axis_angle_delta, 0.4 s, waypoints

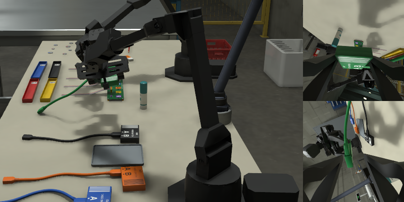R 385 -65 143, -41 90 -15, -22 -26 -94, 42. L 340 37 150, -13 -80 -59, 98 -1 -20, 55. Camera 191 1397 618, 1 -93 -37, -100 -2 1

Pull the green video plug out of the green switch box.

right position: -0.6 4.5 0.8; rotation: 0.11 -0.20 -0.97 7.1; gripper: 4.2
left position: 0.0 0.0 0.0; gripper: 4.5
